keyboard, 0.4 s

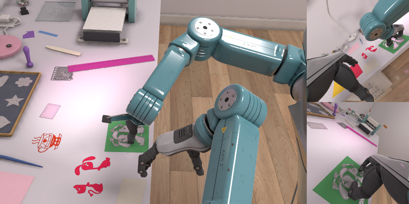R -44 724 711, -12 99 0, -1 0 100, 23, tips 17 21 107, 17 72 107, 6 45 64. L 58 589 472, 0 100 1, 100 0 -4, 96, tips 15 12 123, 21 -106 124, 4 -106 125. Camera 722, 2 65 76, 100 -3 0

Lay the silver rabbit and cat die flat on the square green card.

R> z3 thumb 0 -6 1 index -1 6 1
